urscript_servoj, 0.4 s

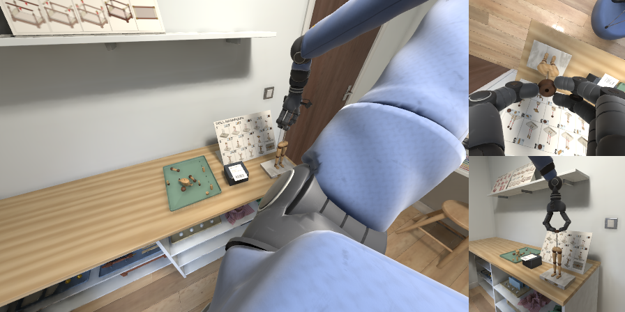R joints 23 137 -56 114 -51 28 16, 274 -849 307, 0 -2 -100, 24 97 -2, 22, tips 0 -24 158, 15 20 160, -15 21 160. Torso joints 720. Base. Head -56 40. Camera 98 -81 726, 43 -63 -64, -83 -56 0
servoj([0.4022, 2.3957, -0.9785, 1.9954, -0.8871, 0.4837, 0.2861])
rq_move(218)
set_thumb([0.000, -0.024, 0.158])
set_index([0.015, 0.020, 0.160])
set_middle([-0.015, 0.021, 0.160])
set_torso([0.720])
set_base([0.000, 0.000, 0.0000])
set_head([-0.9807, 0.6952])

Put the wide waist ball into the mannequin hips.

servoj([0.4029, 2.3875, -0.9847, 1.9997, -0.8831, 0.4697, 0.2899])
rq_move(243)
set_thumb([0.000, -0.021, 0.157])
set_index([0.015, 0.017, 0.158])
set_middle([-0.015, 0.018, 0.158])
set_head([-0.9783, 0.6954])
